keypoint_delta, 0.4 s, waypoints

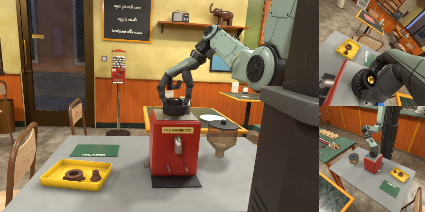R 67 140 793, 0 100 1, -98 0 20, 60, tips 20 17 149, 31 95 150, 8 96 150, -13 49 79. Camera 418, 1 21 98, 100 -5 0

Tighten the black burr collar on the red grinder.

R500499502478500527524501468t500512500i500492500m500495499r500500499
